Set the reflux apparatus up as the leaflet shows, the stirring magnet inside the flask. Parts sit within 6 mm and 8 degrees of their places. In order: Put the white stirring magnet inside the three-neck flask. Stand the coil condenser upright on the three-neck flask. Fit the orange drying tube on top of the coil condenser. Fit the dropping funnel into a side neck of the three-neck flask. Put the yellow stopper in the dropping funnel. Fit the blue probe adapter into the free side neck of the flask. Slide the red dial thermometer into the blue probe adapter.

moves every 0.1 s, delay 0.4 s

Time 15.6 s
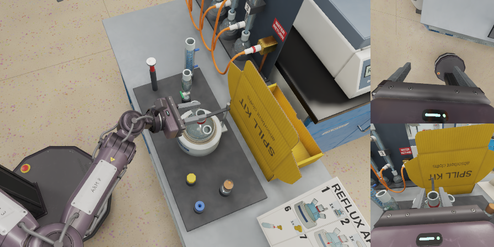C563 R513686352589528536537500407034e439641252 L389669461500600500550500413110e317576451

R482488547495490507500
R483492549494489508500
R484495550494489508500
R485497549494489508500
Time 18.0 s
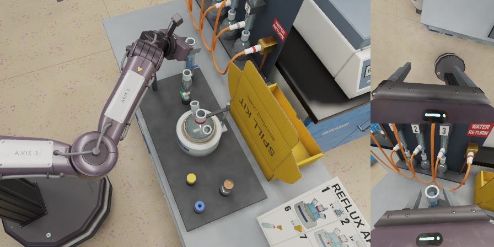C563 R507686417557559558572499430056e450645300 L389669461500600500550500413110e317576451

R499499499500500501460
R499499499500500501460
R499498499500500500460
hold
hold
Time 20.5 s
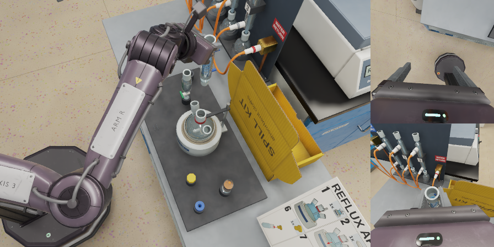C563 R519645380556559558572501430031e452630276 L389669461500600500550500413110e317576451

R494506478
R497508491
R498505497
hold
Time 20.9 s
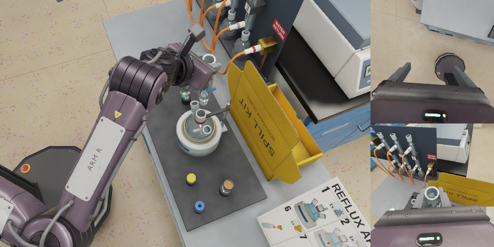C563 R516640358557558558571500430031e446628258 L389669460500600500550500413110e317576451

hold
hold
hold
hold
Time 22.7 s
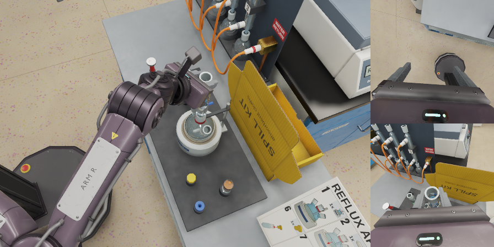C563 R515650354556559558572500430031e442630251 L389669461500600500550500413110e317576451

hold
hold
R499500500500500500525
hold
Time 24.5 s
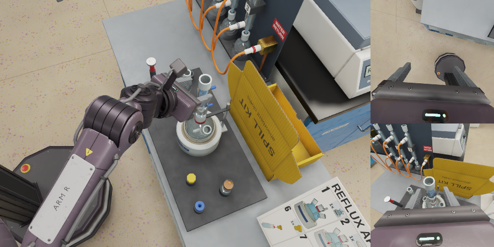C563 R508648343558558557570499429056e433626240 L389669461500600500550500413110e317576451

R508539468501504498500
R509539469502504498500
R510539469502504498500
R511539470501504498500
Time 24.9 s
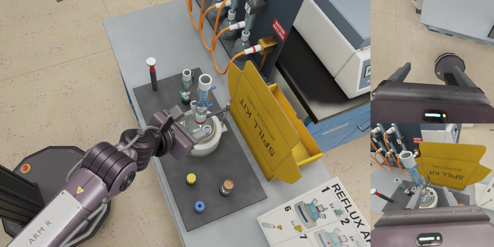C563 R509664327562556555567500426053e420619229 L389669460500600500550500413110e317576451

R512540471501504499500
R513540473502504499500
R516540476501503498500
R518539481501503498500
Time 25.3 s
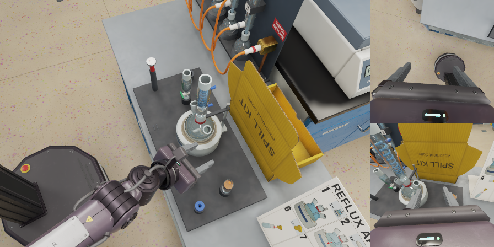C563 R513682313566553552562500422053e417616227 L389669461500600500550500413110e317576451

R518532488
R516521498500502500500
R511510504
hold
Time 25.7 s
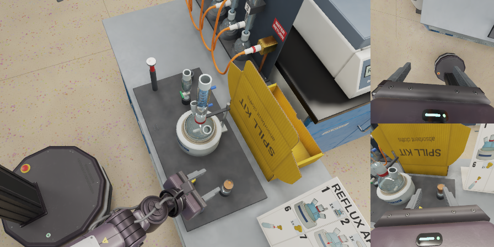C563 R520700301570551550558500418053e420621229 L389669460500600500550500413110e317576451

R499499501
hold
hold
R507504506e509507509
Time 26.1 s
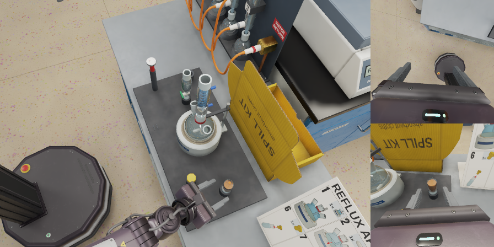C563 R527711299572550548556500417053e425631233 L389669460500600500550500413110e317576451

R515510512
R518511515
R515512512
R510507508
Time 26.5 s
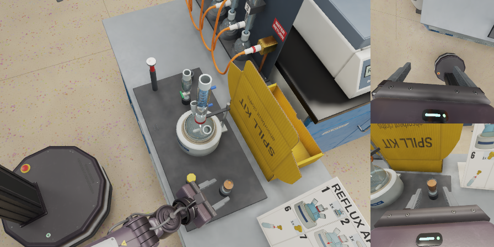C563 R527711299572550548555500417053e425631233 L389669460500600500550500413110e317576451

R505503504
hold
hold
R499499501500500499460
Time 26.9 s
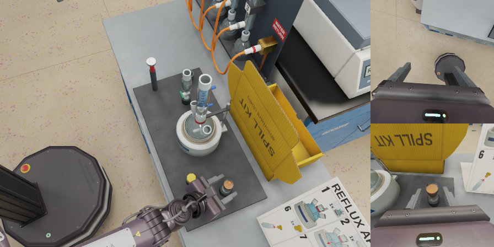C563 R535716304572550548556500417053e430637240 L389669461500600500550500413110e317576451

R499499501500500499460
R499499500500500500460
hold
R499498500500500500460
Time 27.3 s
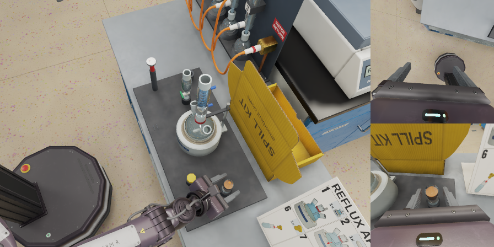C563 R536717305572550548555500417053e431639241 L389669460500600500550500413110e317576451

R499499500500500500471
R499497500
R498487500
R498475501
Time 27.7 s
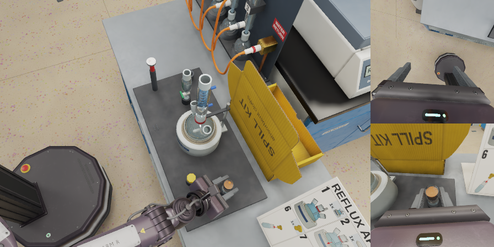C563 R536717305572550548555500417029e431639241 L389669460500600500550500413110e317576451

R498466502
R497460505
R495453509
R492450513
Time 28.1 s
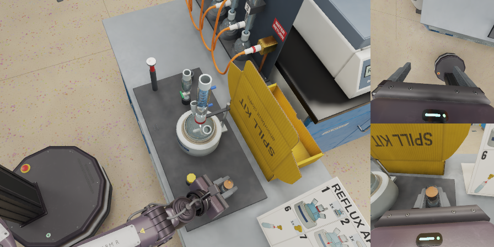C563 R536715305572550548555500417028e431638240 L389669460500600500550500413110e317576451

R491448515
R491449516
R491449518
R491450519
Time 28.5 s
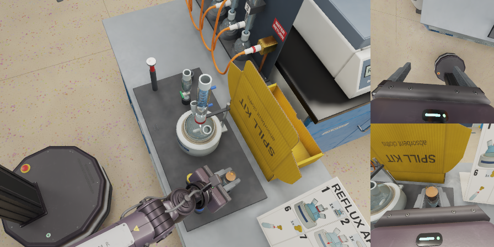C563 R535698308572550548555500417028e428630236 L389669460500600500550500413110e317576451

R490450521
R489451522
R488452523
R487453524
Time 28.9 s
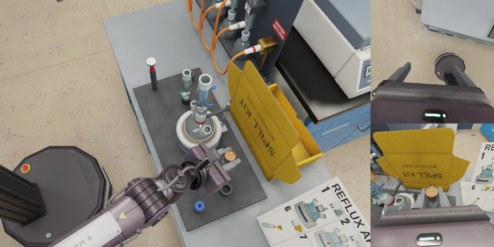C563 R532676315572550548555500417028e425624233 L389669460500600500550500413110e317576451

R486454526
R485456529
R485459532e524500526
R483463534e525498530
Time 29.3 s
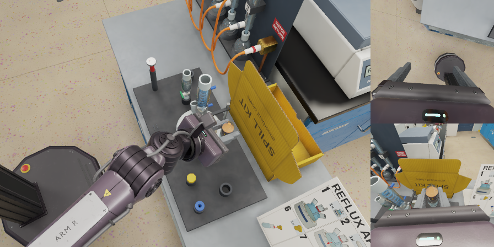C563 R528655325572550548555500417028e427623234 L389669460500600500550500413110e317576451

R482472536e524499533
R482482536e521499533
R487495526e513499521
R492507514
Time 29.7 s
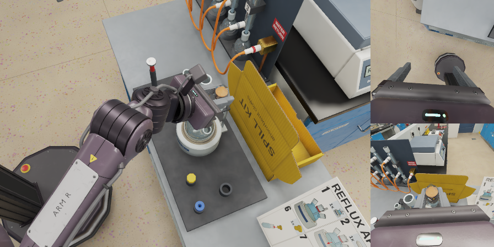C563 R522635337572550548555500417028e436624242 L389669460500600500550500413110e317576451

R496507504
hold
hold
hold
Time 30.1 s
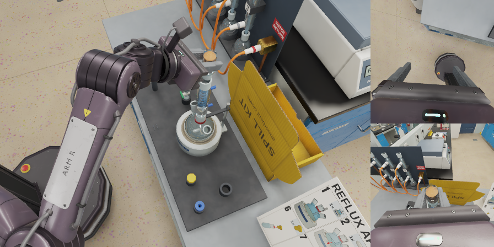C563 R516628352572550548555500417028e444623254 L389669461500600500550500413110e317576451

R500502500
R500505500
R500507500
R499508499
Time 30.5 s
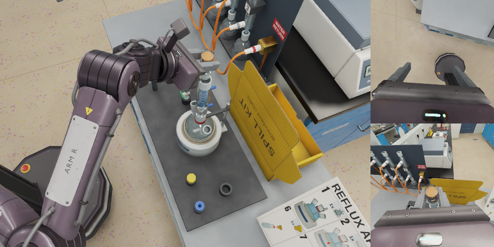C563 R515630353572550548555500417028e444623254 L389669460500600500550500413110e317576451

R498511499
R498512499
R499511500
R499509500
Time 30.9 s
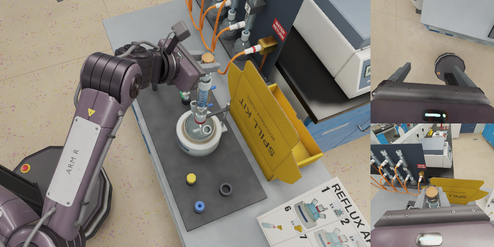C563 R516632354572550548555500417028e444624254 L389669461500600500550500413110e317576451

R499505499
R499503499
hold
hold
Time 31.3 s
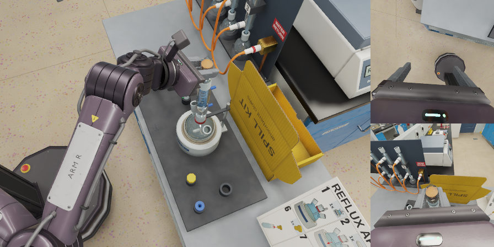C563 R516637354572550548555500417028e443626252 L389669461500600500550500413110e317576451

R499500500500500500526
hold
hold
R499499499
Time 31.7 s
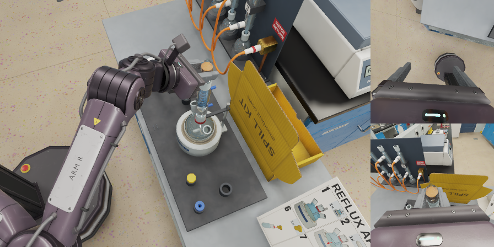C563 R516639354572550548555500417028e443626252 L389669461500600500550500413110e317576451

hold
hold
R497498498
R489492493
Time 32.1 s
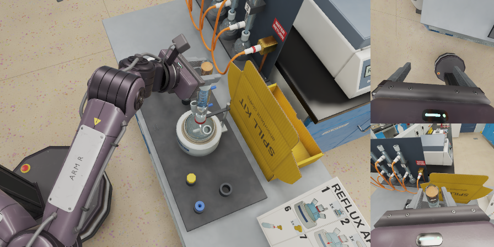C563 R516639354572550548555500417053e443626252 L389669461500600500550500413110e317576451

R480487487
R473491488500501500500
R471502493500502501500
R471519504499503502500
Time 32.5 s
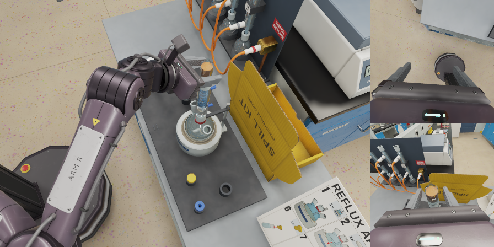C563 R515639353572550548555500417054e442626251 L389669461500600500550500413110e317576451

R473534515499504502500
R477542523499505502500
R481543527498505502500
R484541530498505502500
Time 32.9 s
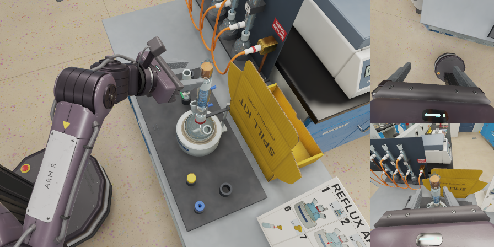C563 R504637349573550546554500416054e439624247 L388669460500600500550500413110e317576451

R487541531499505502500
R491541532499505502500
R494540534499505503500e508517542
R499539535499505502500e506513540
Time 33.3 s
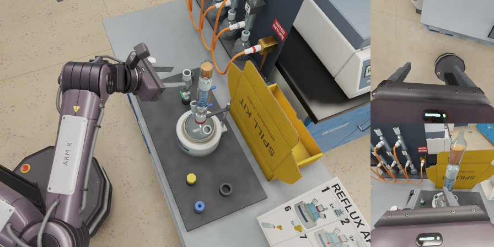C563 R495656360574554540547500412054e444630256 L389669461500600500550500413110e317576451

R503535533499504501500
R507528523499502501500
R511517513500501501500
R508507505
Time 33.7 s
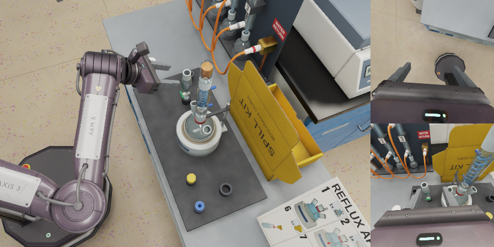C563 R492674376575557533540500408054e450639273 L389669461500600500550500413110e317576451

hold
hold
hold
R508506502
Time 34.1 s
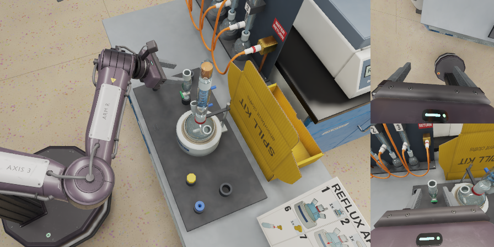C563 R496686385575559529537499407054e451642284 L389669461500600500550500413110e317576451

R516513506
R519514507
R518513506
R512508503
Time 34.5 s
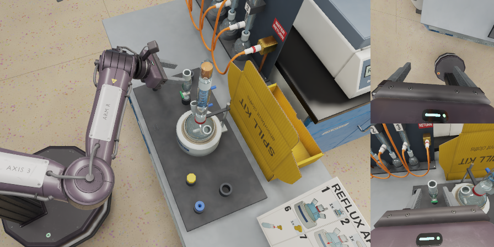C563 R496686386575559530537500407054e451642284 L389669461500600500550500413110e317576451

R506504502
hold
hold
hold
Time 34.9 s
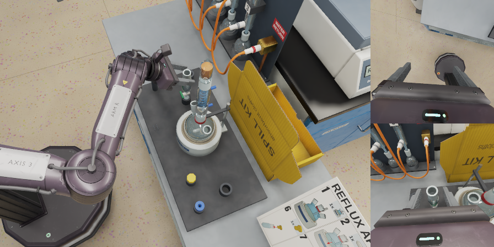C563 R505693389575559530537500407054e452640287 L389669461500600500550500413110e317576451

R499499498500500500460
R499499498500500500460
R500499499500500500460
hold
R499499499501500500460
R499500499501500500467
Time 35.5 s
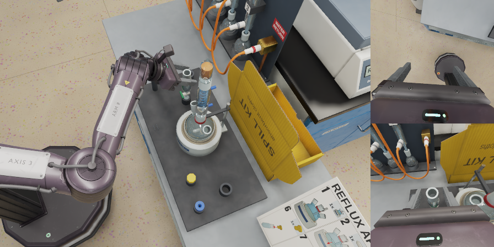C563 R506693389575559530537500407054e452640288 L389669461500600500550500413110e317576451

hold
hold
R499493499
R499482499
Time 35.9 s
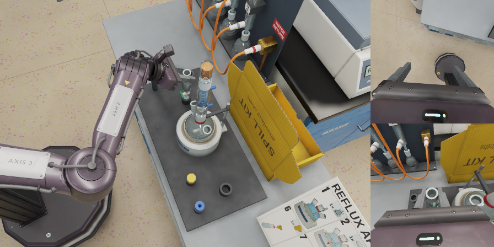C563 R506693389575559530537500407027e452640288 L389669461500600500550500413110e317576451

R499471496
R496466491502500500500
R493465481504500501500
R490467467505500503500
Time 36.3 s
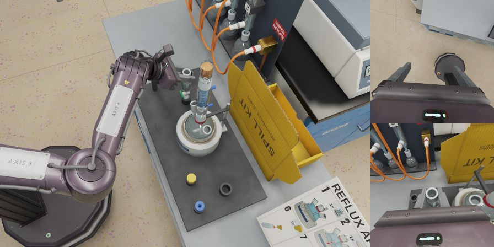C563 R506691389575559530537500407026e452640288 L389669461500600500550500413110e317576451

R489470457507500503500
R491473453508500503500
R494476451508500504500
R497478451508500504500
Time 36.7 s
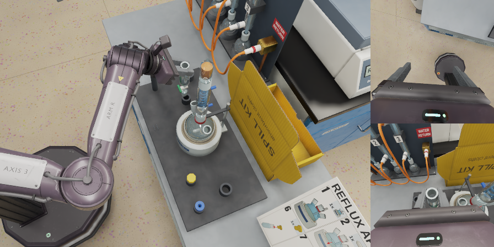C563 R504677384574558533537505407026e452638283 L389669461500600500550500413110e317576451

R502479450508500503500
R507480450508500503500
R513482452508500504500
R519484454508500504500
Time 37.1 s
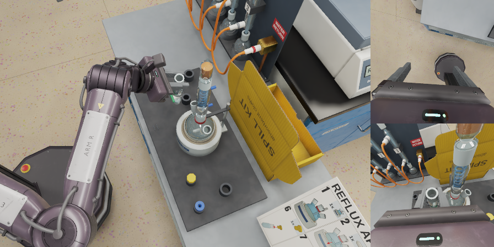C563 R500666363571558540537517409026e447634262 L389669461500600500550500413110e317576451

R527486457507500503500
R535489462507500503500
R540494471507500503500
R541499480506501502500
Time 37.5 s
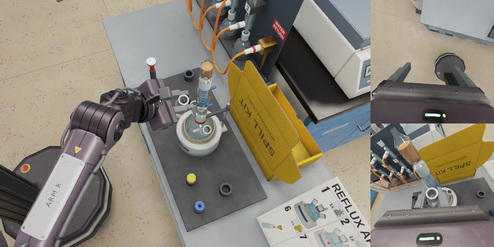C563 R504658342568556547536531412026e433625239 L389669460500600500550500413110e317576451

R533504490505501501500
R519509498
R507508501
R500502502
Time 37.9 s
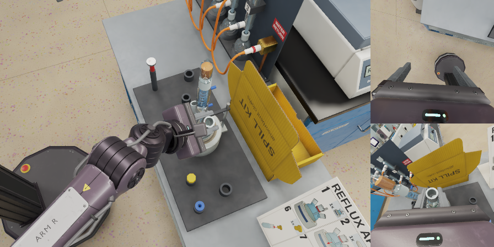C563 R519654326566554553534541416026e424620232 L389669460500600500550500413110e317576451

hold
hold
hold
R498500503498500500500
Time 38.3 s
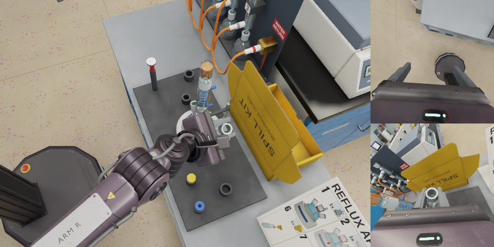C563 R528658325566552554533544417026e427623234 L389669460500600500550500413110e317576451

R497502506496499499500
R497504507
R497507505500500500500
R497510503
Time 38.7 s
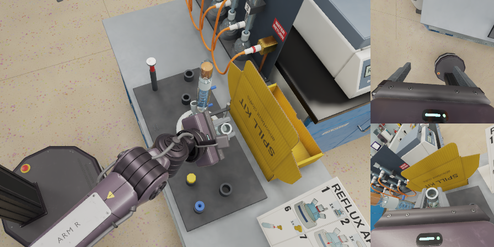C563 R527658325566553554533544416026e427623234 L389669460500600500550500413110e317576451

R497511502502500501500
R498511502502500501500
R498509502502500500500
R498505501501500500500
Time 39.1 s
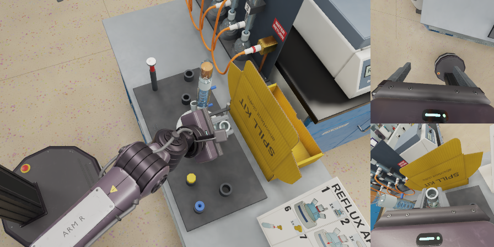C563 R527661328566554553534541416026e429624236 L389669461500600500550500413110e317576451

R498502501
hold
hold
R499500500500500500526
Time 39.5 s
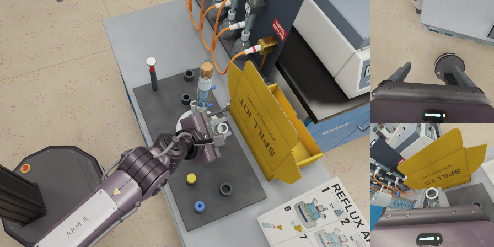C563 R526666329565553555534544417026e429625236 L389669460500600500550500413110e317576451

hold
hold
hold
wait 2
R494495496
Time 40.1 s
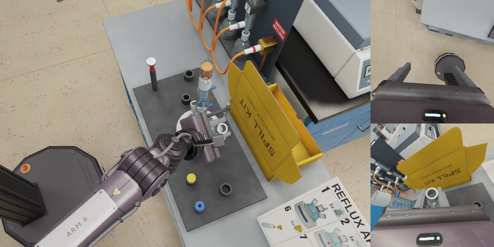C563 R526666329565553554534544417030e429625236 L389669460500600500550500413110e317576451

R487489489
R480488483499500499500
R475493481497500499500
R473507481495500498500
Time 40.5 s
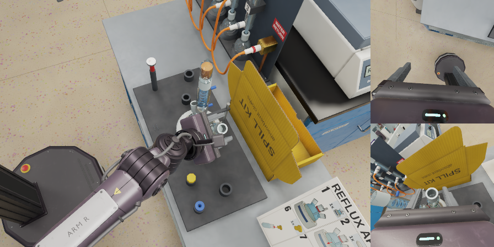C563 R526666329565553554534544417052e429625236 L389669461500600500550500413110e317576451

R472524481492500496500
R473535482490500495500
R475541483490500495500e490495494
R477543485490500495500e495500497
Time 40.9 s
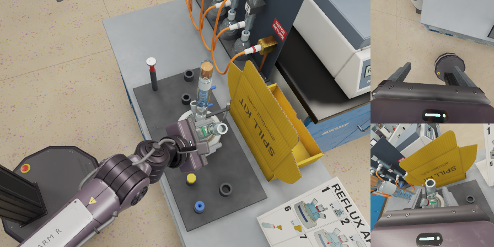C563 R517663322566554553534541415052e422619230 L389669460500600500550500413110e317576451

R479544486490500495500
R481546487490500495500
R483547488490500495500
R486546489490500495500
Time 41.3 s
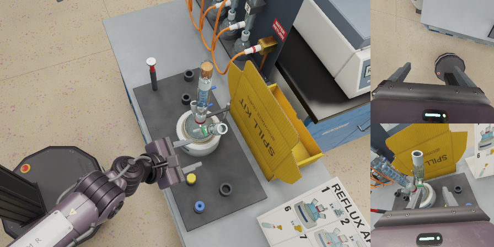C563 R505679314570556544536526410052e414614226 L389669461500600500550500413110e317576451

R491544492491500495500
R497536496494501497500
R505524501
R507512503499500499500
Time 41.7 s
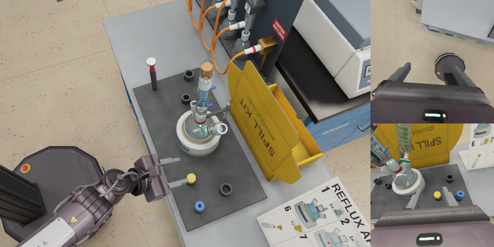C563 R498700309574558535537509408052e416616226 L389669461500600500550500413110e317576451

R503503502
hold
hold
hold
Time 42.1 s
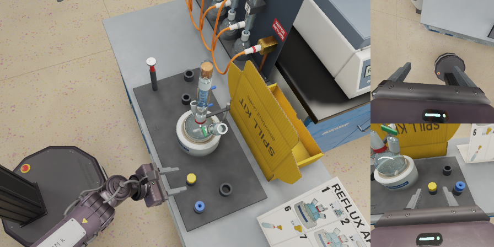C563 R498714308576557530537500407052e421625230 L389669460500600500550500413110e317576451

hold
R500499501
hold
hold
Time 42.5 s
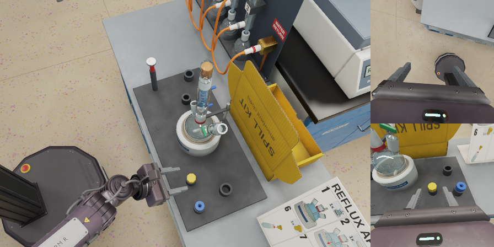C563 R498714308576557530537500407052e422626230 L389669460500600500550500413110e317576451

hold
R507505503
R515512507
R518514509
R517513508
